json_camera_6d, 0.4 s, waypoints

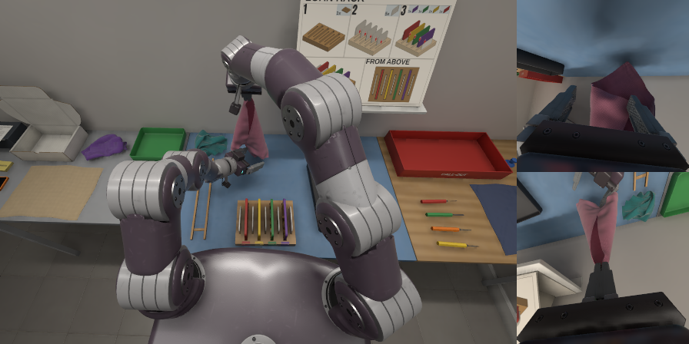R -34 -242 719, 3 4 100, -100 -7 3, 1. L -25 -59 958, 64 -26 72, -69 -62 39, 92. Base. Head 5 57. Camera 1676, 0 -54 -84
{"right": {"position": [-0.034, -0.242, 0.719], "rotation": [-0.071, 0.997, -0.037, -0.997, -0.070, 0.034], "gripper": 0.001}, "left": {"position": [-0.025, -0.059, 0.958], "rotation": [-0.341, 0.742, 0.577, -0.687, -0.616, 0.387], "gripper": 0.092}, "base": [0.000, 0.000, 0.000], "head": [0.080, 0.998]}

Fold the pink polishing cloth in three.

{"right": {"position": [-0.034, -0.242, 0.719], "rotation": [-0.071, 0.997, -0.037, -0.997, -0.069, 0.034], "gripper": 0.000}, "left": {"position": [-0.025, -0.059, 0.958], "rotation": [-0.341, 0.742, 0.577, -0.687, -0.616, 0.387], "gripper": 0.092}, "base": [0.000, 0.000, 0.000], "head": [0.081, 0.998]}
